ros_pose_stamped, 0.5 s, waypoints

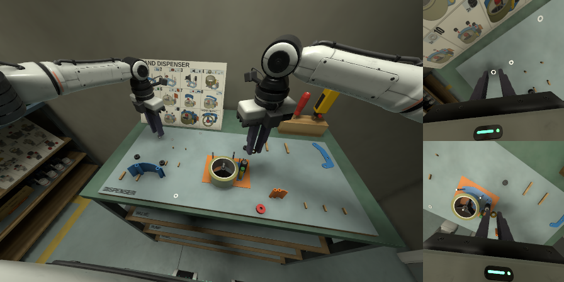R 460 -84 130, 0 -2 -100, 35 -94 2, 20. L 584 308 51, 0 0 -100, -43 -90 0, 30. Base. Head 8 45. Camera 150 10 465, 70 9 -71, 13 -99 0
right_pose: {position: {x: 0.4601, y: -0.0837, z: 0.1302}, orientation: {x: 0.984, y: 0.178, z: 0.000, w: 0.008}}
right_gripper: {position: 0.0196}
left_pose: {position: {x: 0.5840, y: 0.3076, z: 0.0506}, orientation: {x: -0.975, y: 0.222, z: 0.002, w: 0.001}}
left_gripper: {position: 0.0301}
base: {forward: 0.0000, left: 0.0000, turn_left: 0.000}
head: {pan: 0.131, tilt: 0.793}

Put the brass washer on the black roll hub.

right_pose: {position: {x: 0.4187, y: 0.0036, z: 0.1196}, orientation: {x: 0.986, y: 0.168, z: 0.001, w: 0.002}}
right_gripper: {position: 0.0175}
left_pose: {position: {x: 0.5840, y: 0.3072, z: 0.0511}, orientation: {x: -0.975, y: 0.222, z: 0.001, w: 0.003}}
base: {forward: 0.0002, left: 0.0000, turn_left: -0.001}
